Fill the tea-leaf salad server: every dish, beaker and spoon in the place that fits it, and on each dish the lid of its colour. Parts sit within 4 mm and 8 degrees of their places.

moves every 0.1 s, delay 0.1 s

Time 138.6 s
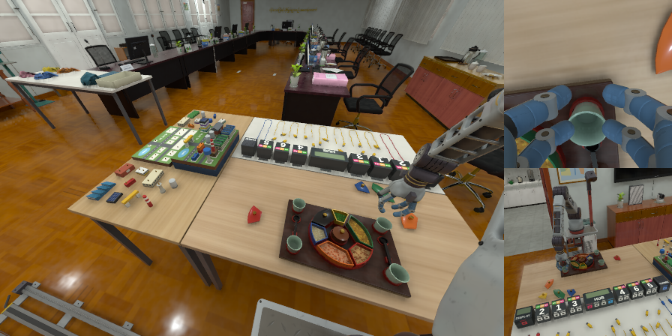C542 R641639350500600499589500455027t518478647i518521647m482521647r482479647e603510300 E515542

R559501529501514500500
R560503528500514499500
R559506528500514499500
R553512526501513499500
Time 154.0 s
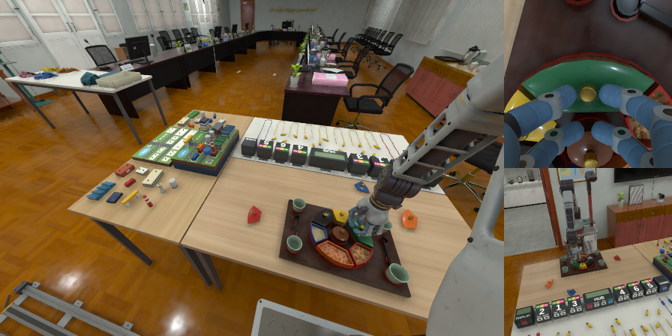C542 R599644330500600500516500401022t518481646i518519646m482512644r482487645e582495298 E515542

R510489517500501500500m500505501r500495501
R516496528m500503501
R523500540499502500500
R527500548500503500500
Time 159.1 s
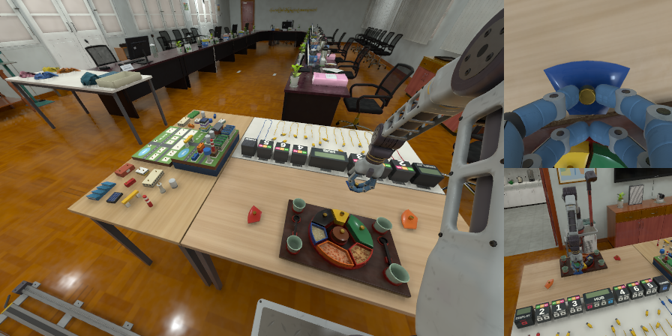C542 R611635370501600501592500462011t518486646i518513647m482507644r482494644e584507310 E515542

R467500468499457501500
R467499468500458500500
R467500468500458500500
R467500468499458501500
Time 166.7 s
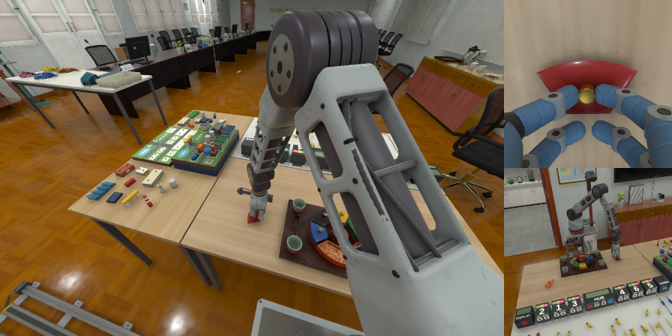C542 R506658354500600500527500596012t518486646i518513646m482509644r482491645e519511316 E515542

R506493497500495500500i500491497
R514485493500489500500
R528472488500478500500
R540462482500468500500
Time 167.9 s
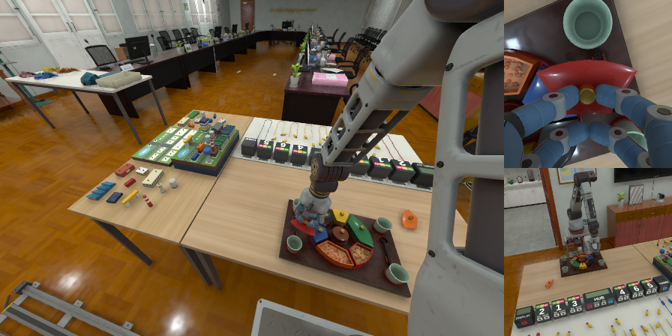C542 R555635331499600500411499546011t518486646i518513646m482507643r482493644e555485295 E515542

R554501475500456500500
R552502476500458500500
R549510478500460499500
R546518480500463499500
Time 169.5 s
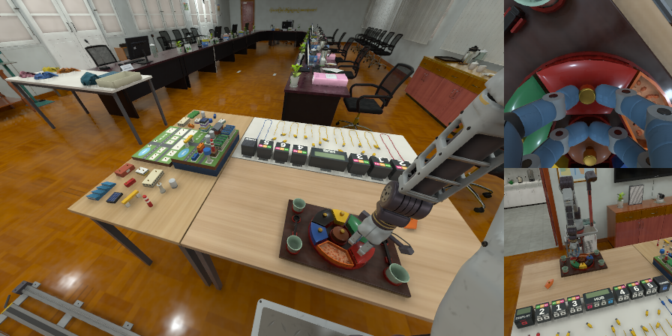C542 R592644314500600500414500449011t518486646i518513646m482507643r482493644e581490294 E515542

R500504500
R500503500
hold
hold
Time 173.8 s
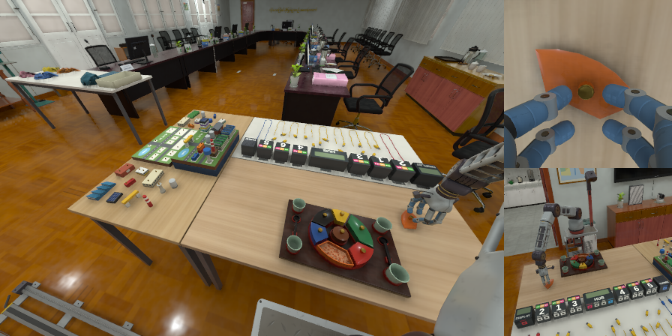C542 R676656348500600500519500598026t518479646i518521647m482521646r482479646e622532300 E515542

R500504500
hold
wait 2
R500500499t500503500i500496500m500497500r500503500
R500501499t500504500i500495500m500495500r500504500
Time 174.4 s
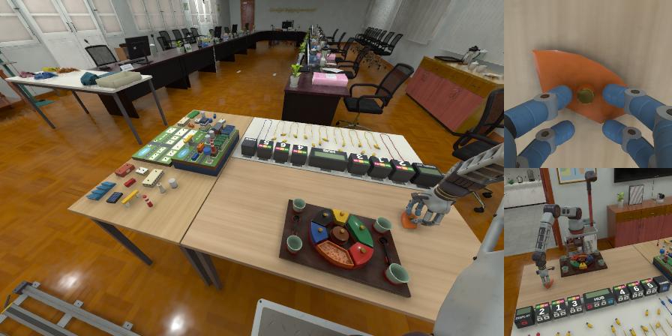C542 R676658348500600500519500598026t518479646i518521647m482521646r482479646e622534300 E515542

Rt500504500i500495500r500504500
Rt500504500i500495500m500495500r500504500
Rt500504500i500495500m500495500r500504500
Rt500504500r500504500
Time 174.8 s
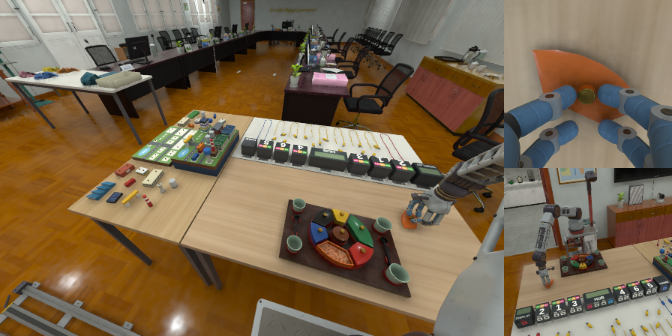C542 R676658348500600500519500598017t518483646i518516647m482516647r482483646e622534300 E515542

Rt500501500i500497499m500497499r500502499
Rt500504498i500492496m500494497r500506497
Rt500506497i500489495m500492496r500508496
R499499500i500491496
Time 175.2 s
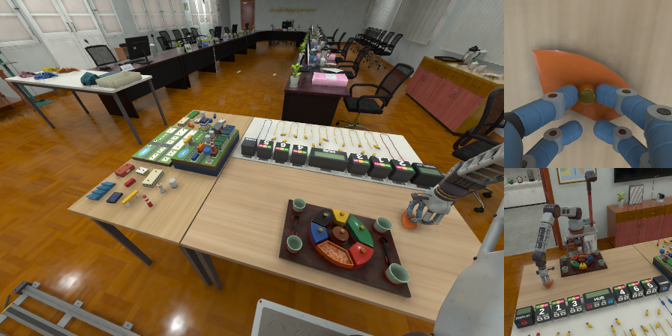C542 R676658348500600500519500598012t518485647i518513647m482512646r482487645e622534300 E515542

R493493498500497500500t500507498i500491497m500495499r500505499
R484485495500492500500
R469472490500485500500
R455463485500479500500
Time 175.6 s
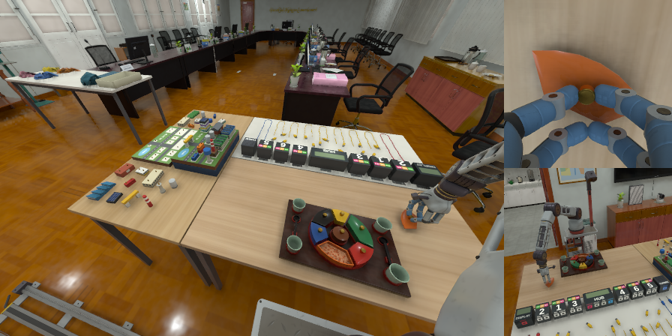C542 R672655347500600500513500599011t518486646i518513646m482506644r482493644e620529300 E515542

R445458482500474500500
R440462481500472501500
R438473480499471501500
R438485479499470501500
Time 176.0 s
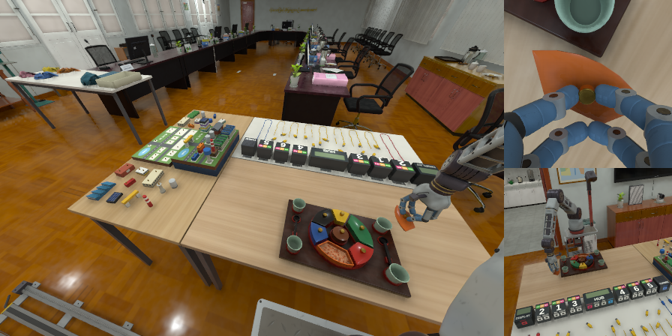C542 R647637339500600501472499596011t518486646i518513646m482506644r482493644e602502293 E515542

R438494479499470501500
R438498479500471501500
R438500480500471501500
R439499480500471501500
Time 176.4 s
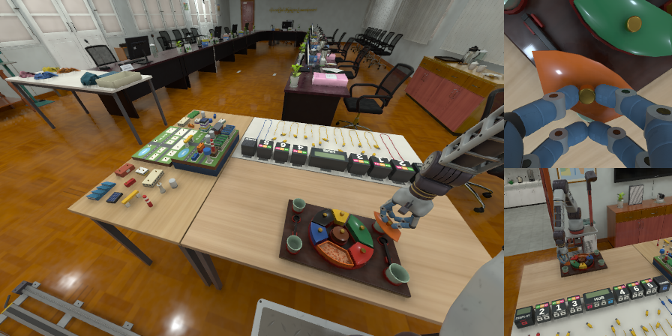C542 R623635331500600500438500578011t518486646i518513646m482506644r482493644e592493290 E515542

R439500480500471500500
R439500480500471500500
R439500480499471501500
R442503481499472501500
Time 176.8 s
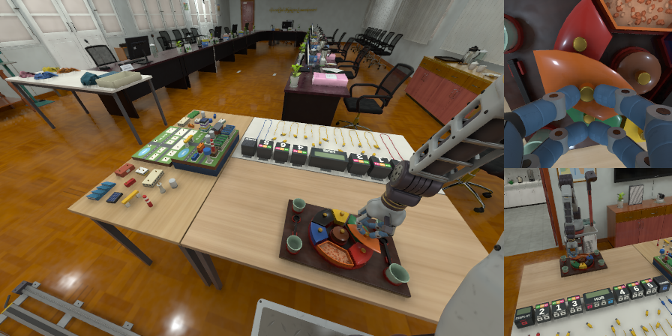C542 R596635322501600501410500544011t518486646i518513646m482506644r482493644e578486289 E515542

R451511484500476501500
R463517487500482501500
R479517493500490501500
R490513497500496500500
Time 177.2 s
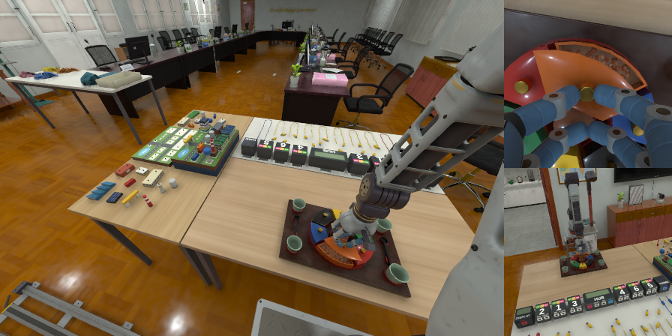C542 R575640315500600500400500510011t518486646i518513646m482506644r482493644e567486292 E515542

R497507499
hold
R501500500
hold
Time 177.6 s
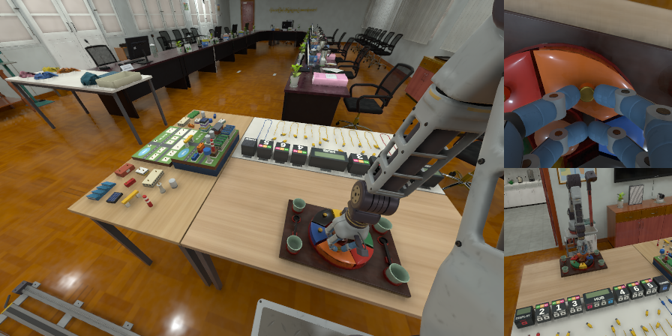C542 R572643315500600500400500506011t518486646i518513646m482506644r482493644e567488296 E515542

hold
R500500500500501500500
R501500501500502500500
R501501501
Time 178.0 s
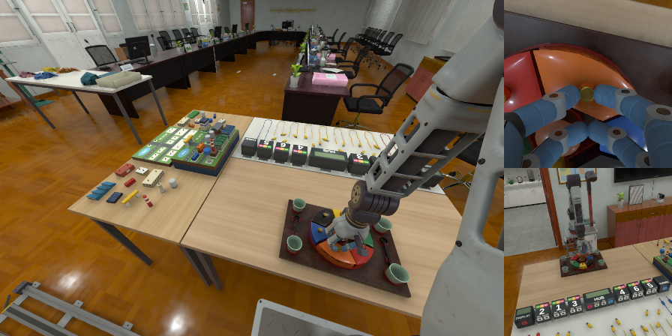C542 R573643315500600500400500507011t518486646i518513646m482506644r482493644e567488296 E515542

hold
R500502500
R500504500
R500505500
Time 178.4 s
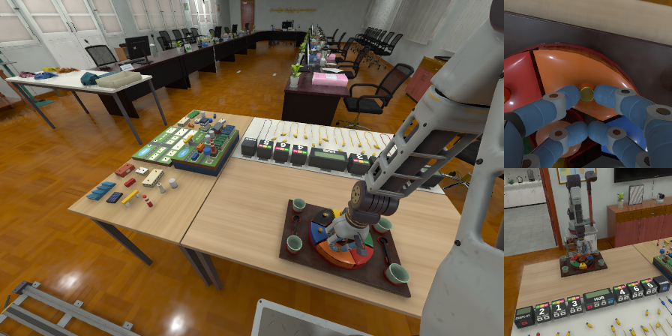C542 R573644315500600500400500508011t518486646i518513646m482506644r482493644e567489297 E515542

R500504500
R500503500
hold
R500500500500501500500
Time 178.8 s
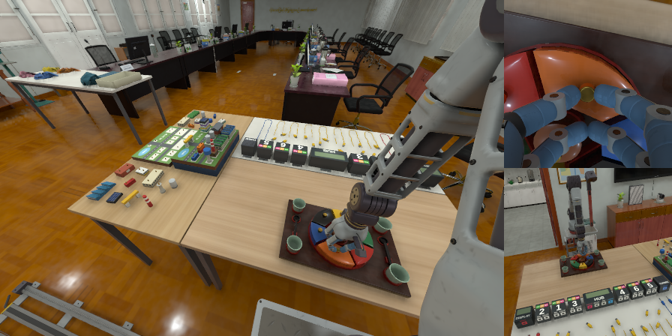C542 R573646315500600500400500508011t518486646i518513646m482506644r482493644e568490299 E515542

hold
Rt500505498i500493498m500498499r500502499
Rt500502500i500498500m500499500r500501500
R500501500t500499500i500501500m500501500r500499500
hold
Rt500499500m500501500r500499500
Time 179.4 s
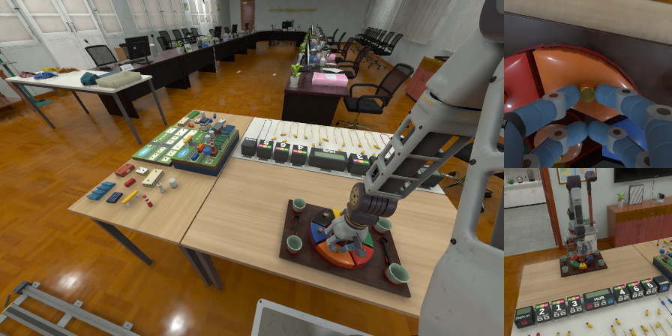C542 R573646315500600500400500509013t518485647i518514647m482507644r482492644e568490299 E515542

Rt500499500i500501500m500502500r500498500
R500499500t500497500i500503500m500503500r500497500
R500495500t500493500i500507500m500510501r500491501
R500488500t500490500i500510500m500515502r500487502
R501475499t500489500i500511500m500517502r500484502
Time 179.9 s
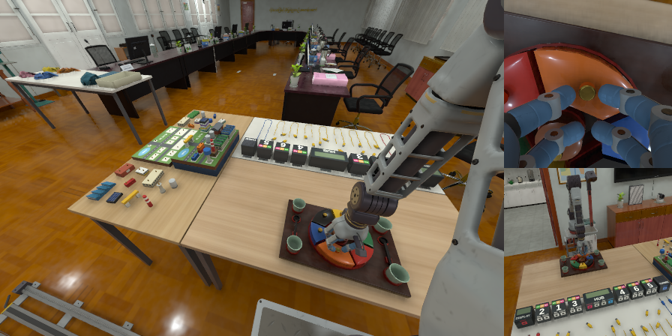C542 R573644315500600500400500509022t518480647i518519647m482513645r482487645e568490298 E515542

R503464498500501500500t500489500i500512500m500516502r500484502
R513460494500505500500t500489500i500512500m500515501r500485501
R525461490499509500500t500490500i500511500m500513500r500487500
R536469485499513500500t500494500
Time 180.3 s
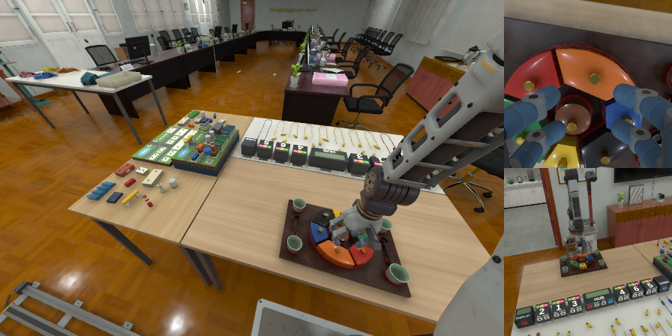C542 R577629313500600500401500514050t518466647i518532647m482532647r482468647e565480283 E515542

R543478482500516500500
R547485480500518500500r500498500
R547488479500518500500
R547490480499517500500
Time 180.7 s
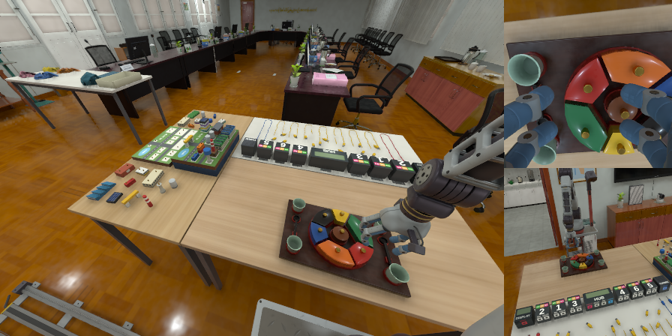C542 R595620305499600500407499537059t518462647i518537647m482538646r482462646e570474268 E515542

R548491480499516499500
R549492480500516499500
R548492479500515499500
R543492481499513499500
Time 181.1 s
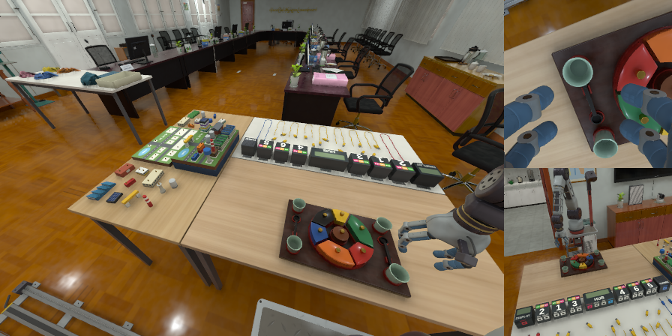C542 R616616296499600501419499559059t518462647i518538647m482538646r482462646e577474262 E515542

R537494484499511499500
R527496489499508500500
R516497493500505500500
R507499497
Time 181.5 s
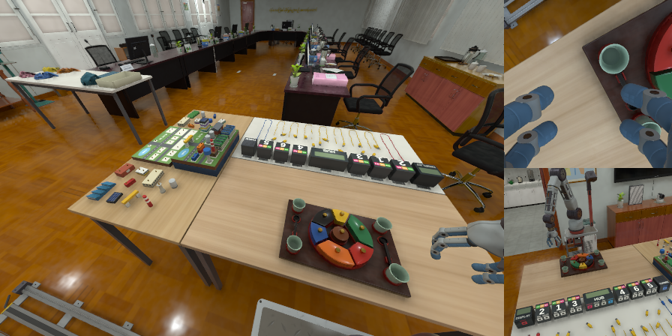C542 R631613289499600500429499570059t518462647i518538647m482538646r482462646e584475258 E515542

hold
hold
hold
hold
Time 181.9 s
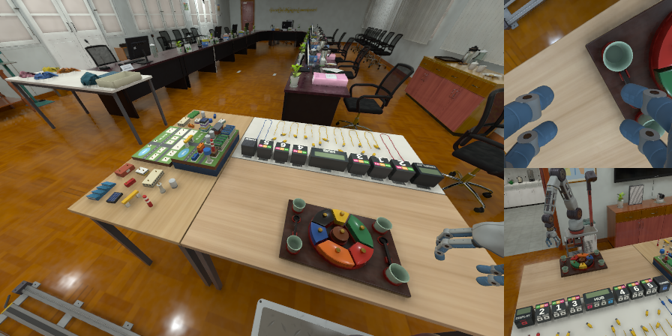C542 R631613289500600500429500570059t518462647i518538647m482538646r482462646e584475258 E515542

hold
hold
hold
hold
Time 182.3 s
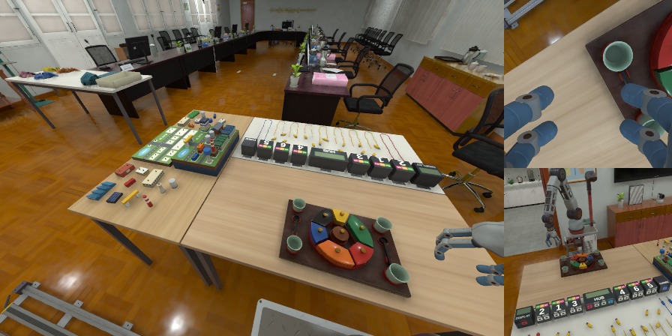C542 R631613289500600500429500570059t518462647i518538647m482538646r482462646e584475258 E515542

hold
hold
hold
hold
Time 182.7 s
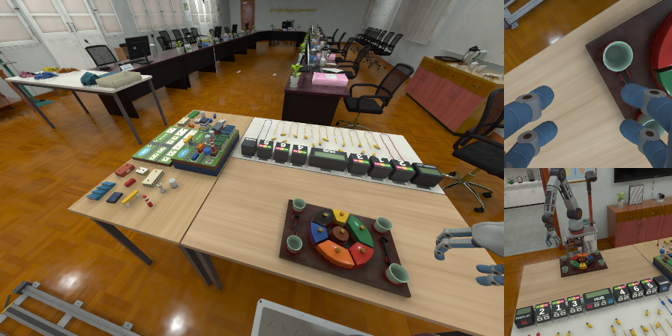C542 R631613289500600500429500570059t518462647i518538647m482538646r482462646e584475258 E515542

done
